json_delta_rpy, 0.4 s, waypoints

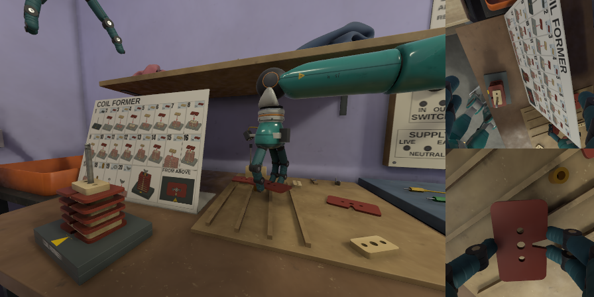R 534 -140 61, -1 1 -100, 60 -80 -2, 50, tips 0 -32 145, 12 35 146, -12 35 146. L 563 292 400, 14 -5 -99, 75 -64 14, 126, tips 0 75 145, 12 -74 147, -12 -74 147. Base. Head -3 6. Camera 183 -5 181, 99 -6 -10, -6 -100 0

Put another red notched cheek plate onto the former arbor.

{"right": {"position": {"x": -37.1, "y": 54.4, "z": 6.0}, "rotation": {"roll": -0.4, "pitch": 0.2, "yaw": -31.4}, "grip": 0.28, "thumb": {"thumb_x": 0.0, "thumb_y": 23.3, "thumb_z": -7.2}, "index": {"index_x": 0.0, "index_y": -19.8, "index_z": -4.0}, "middle": {"middle_x": 0.0, "middle_y": -18.7, "middle_z": -4.0}}, "left": {"position": {"x": 0.2, "y": 0.0, "z": 0.0}}, "base": {"forward": 0.0, "left": -0.1, "turn_left": 0.0}, "head": {"pan": -0.1, "tilt": 0.1}}
